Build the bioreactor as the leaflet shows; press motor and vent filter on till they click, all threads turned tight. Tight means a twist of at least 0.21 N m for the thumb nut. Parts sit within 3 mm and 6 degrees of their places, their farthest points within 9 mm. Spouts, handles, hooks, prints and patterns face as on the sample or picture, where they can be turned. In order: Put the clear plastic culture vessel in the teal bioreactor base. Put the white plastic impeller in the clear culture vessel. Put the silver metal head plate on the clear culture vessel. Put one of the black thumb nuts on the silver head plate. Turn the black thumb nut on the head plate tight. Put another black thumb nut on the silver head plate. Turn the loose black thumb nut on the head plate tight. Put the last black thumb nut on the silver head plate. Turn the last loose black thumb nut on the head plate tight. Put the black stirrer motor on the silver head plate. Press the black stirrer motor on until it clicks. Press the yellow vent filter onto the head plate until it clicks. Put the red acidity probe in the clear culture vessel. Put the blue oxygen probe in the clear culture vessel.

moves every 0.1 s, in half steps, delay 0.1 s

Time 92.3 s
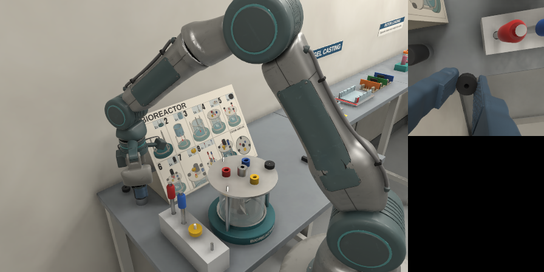C530 R456635415499600501537501407025e529521377

R585432490499438497500
R594448498499444497500
R602464500500446497500
R608478498500442497500
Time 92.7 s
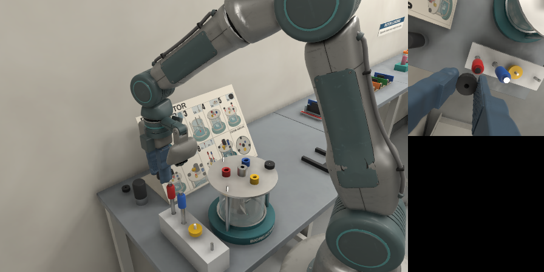C530 R476624414499600500573501432025e547513370

R611484495500436497500
R611490492500432497500
R607494490501428497500
R595498490501424497500
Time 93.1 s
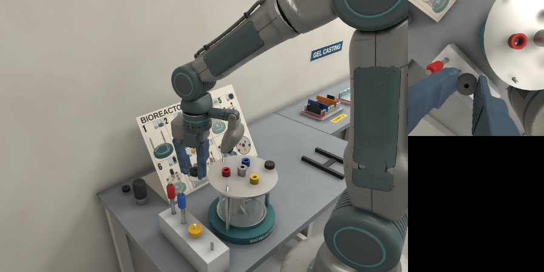C530 R496622412500600501595501469025e560510364

R582502490500424498500
R562506494500424496500
R542508496500430496500
R523506496500448498500
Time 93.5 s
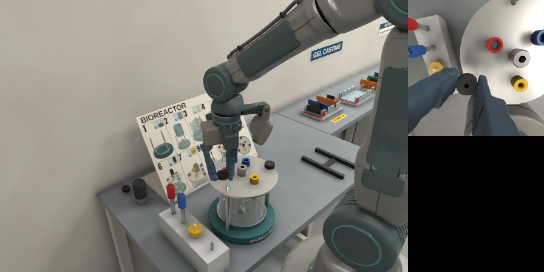C530 R512623411501600501595499531025e571508356

R511502497500466500500
R505500498500482500500
R503500499
hold
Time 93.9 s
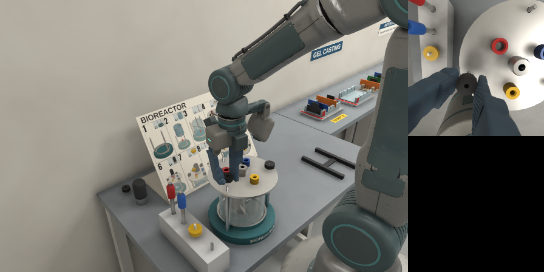C530 R514624410501600501589499546025e572508355

R503498499500500500500
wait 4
R501498498
R499498497
hold
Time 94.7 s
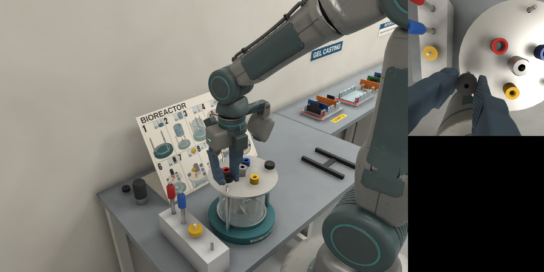C530 R514624410501600501589499547025e572508355

hold
hold
R503504499
R502510496503500499500
R501514498
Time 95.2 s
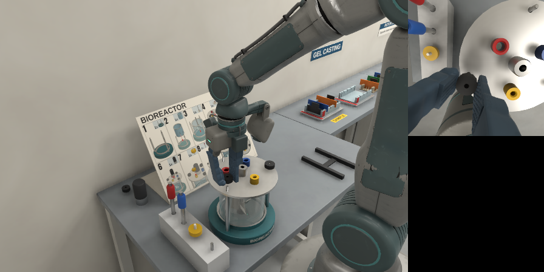C530 R514625410501600501589498546025e571508356

R501514498
R501514498
R501514498
R501516498
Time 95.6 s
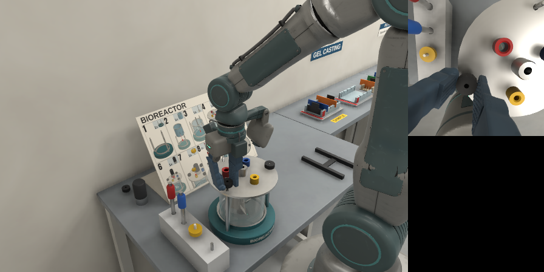C530 R514629410501600502588498547025e570508357

R503514499
R503508499
hold
hold
R504504493499548502500
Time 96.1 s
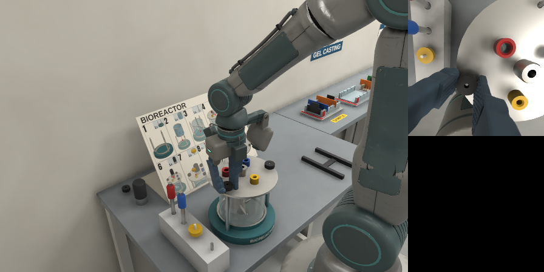C530 R514630410501600502589498546025e569509358

R505504487501598503500
R504502484501616503500
R500502484500618502500
R499502484498618502500
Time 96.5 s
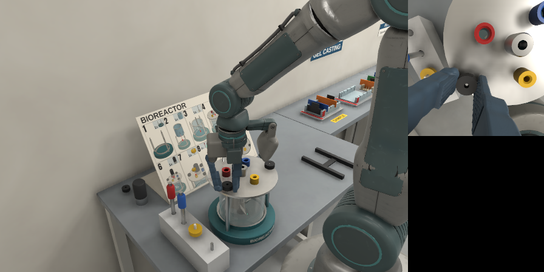C530 R514630409501600502600499491025e570508357

R496502487499618504500
R493502488500620504500
R490502490500620503500
R490502493499618504500
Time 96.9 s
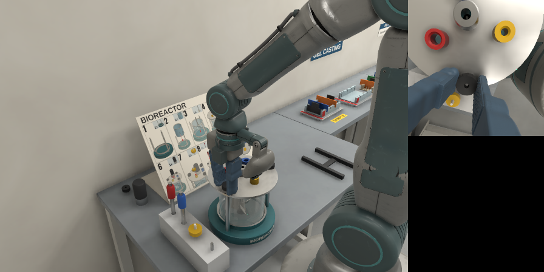C530 R512630406501600502556501417026e570508357

R489502496500618504500
R488502498499620504500
R490502503500620502500
R491502505501618502500
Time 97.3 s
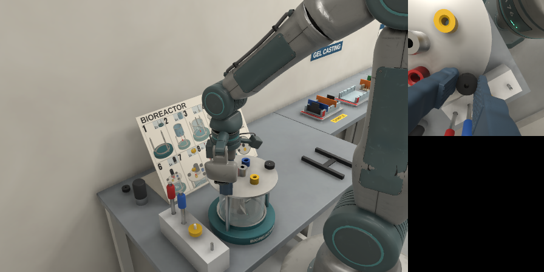C530 R509630406500600500461500408025e568509359

R492502507501618502500
R494502508501620501500
R497502510502620501500
R500502511500618500500
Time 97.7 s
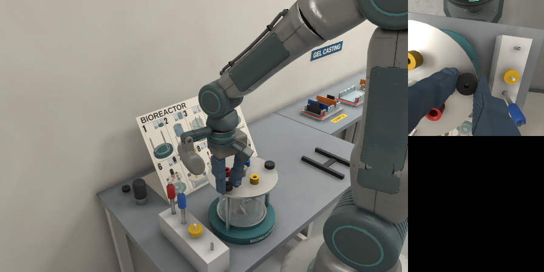C530 R507630408500600500404500471025e566509360

R502502511500618500500
R506502510502620500500
R508502508502620499500
R511502508500620500500
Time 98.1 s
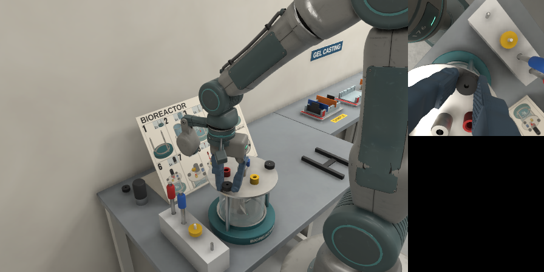C530 R508630411500600500417500556025e565509361

R512502505500618500500
R513502502501618498500
R513502499501612498510
R509502498500570500500
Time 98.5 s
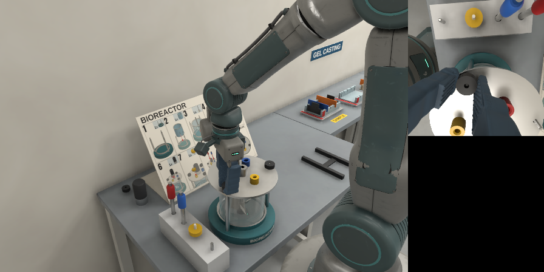C530 R510630412499600500490500599025e566509360

R506502496500526498500
R504498496
R502498498500492500500
R494498499500450500500
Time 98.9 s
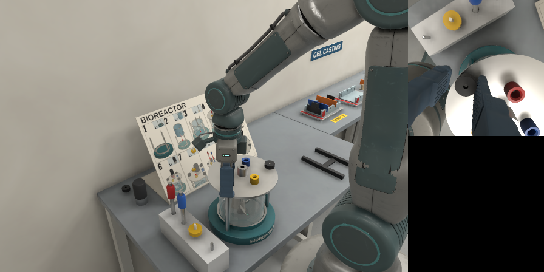C530 R511631412500600500510500599036e566509360

R488496501500406500500
R484496497500386500500
R487498493500384500500
R488498487500382500500
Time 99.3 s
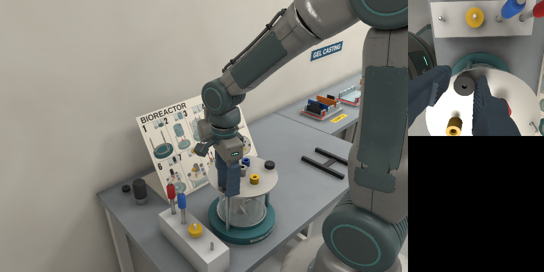C530 R509631412500600500455500589036e565509361

R491498485500382500500
R495498484498382501500
R499498483498382501500
R502498483500384500500
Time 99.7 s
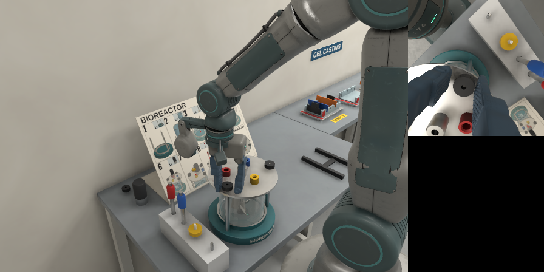C530 R506631409500600500401500510036e565509361

R506498482500384502500
R510498484500382502500
R513498486500382500500
R516498490500382500500
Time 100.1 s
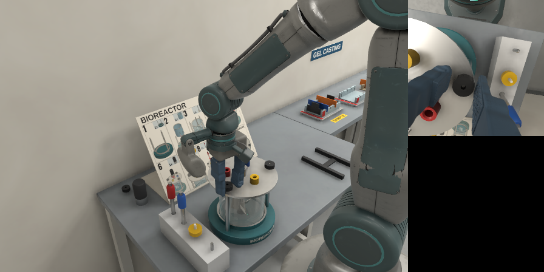C530 R508631406499600501429500430036e568509358

R517498492500382500500
R516498497500384500500
R516498500500384498500
R518498504500382498500
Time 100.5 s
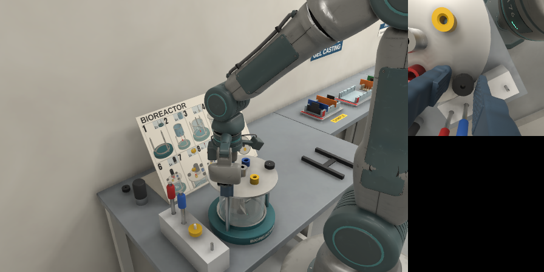C530 R510631405499600500498500400036e569508357

R517498506500382500500
R516498509500382500500
R512498511500382500500
R509498513502382499500
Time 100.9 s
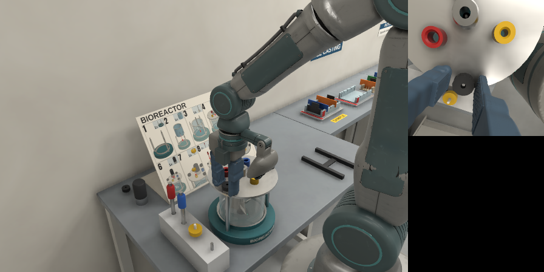C530 R514631407500600500583500444036e570508357

R506498515502384499500
R502498514500384500500
R497498514500390500500
R495498507502430500500
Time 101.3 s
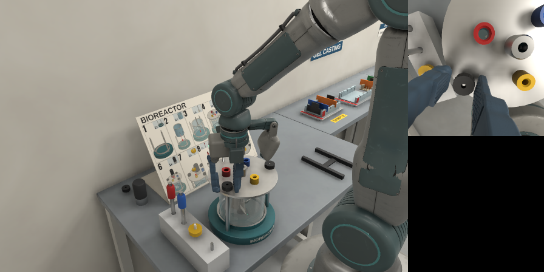C530 R515631410500600500596500528036e569509358

R496498499502476501464
hold
hold
hold
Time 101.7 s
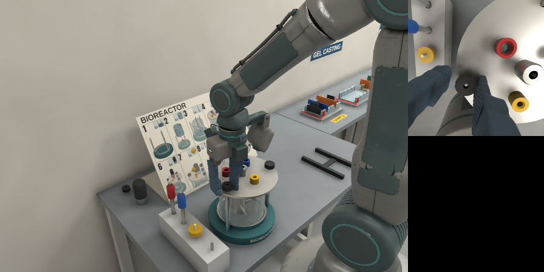C530 R514631410500600501588500547028e569509358

hold
hold
R501498498499508502500
R503498495499548502500
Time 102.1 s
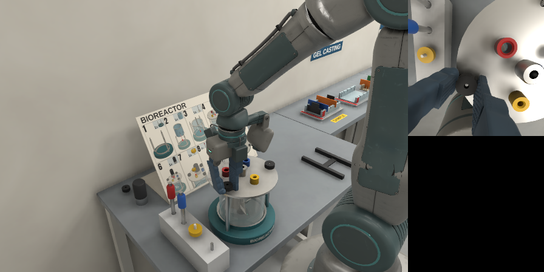C530 R514631410500600501589499546026e568509358

R504498488499592502500
R503498486499614502500
R500498486500618502500
R497498486500618502500
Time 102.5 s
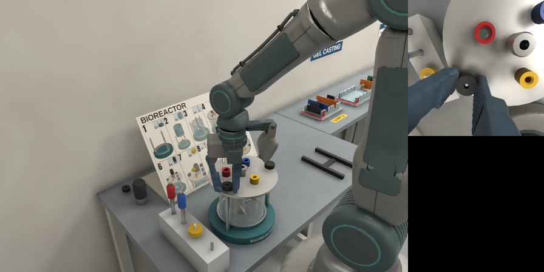C530 R514631408500600500598500480026e569508357

R496498489501618502500
R494498490501618502500
R492498491500618503500
R492498494501618503500
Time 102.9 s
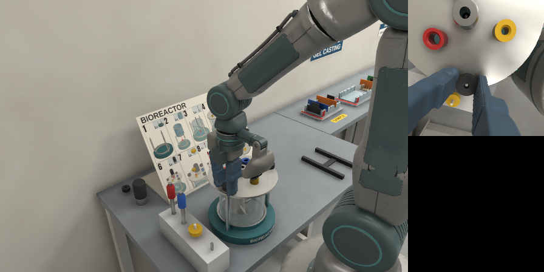C530 R512631406500600500547500411026e569509357

R491498496502618501500
R490498498500618500500
R492498501500618500500
R493498504501618502500
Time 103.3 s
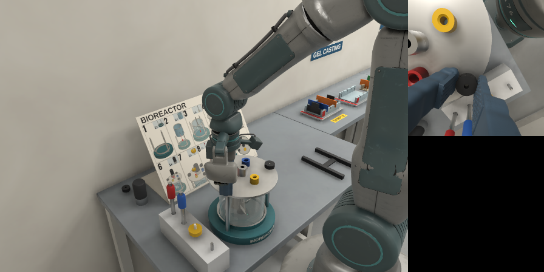C530 R509631406500600500461500408026e567509359

R494498506501618502500
R495498507500618500500
R499498509500618500500
R501498509500618500500
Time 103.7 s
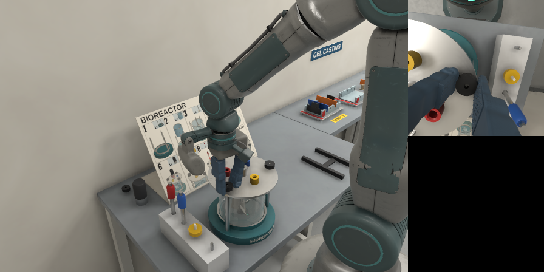C530 R507631408499600500404500471026e566509360

R503498509500618500500
R506498508500618500500
R508498508500618500500
R510498506500618500500
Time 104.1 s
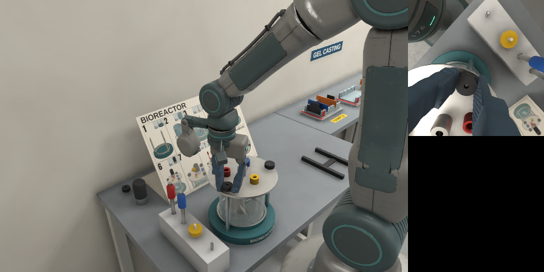C530 R508631411499600500411499546026e565509361

R511498504500618500500
R512498501500618500500
R512498499500610500510
R509498498500570500500
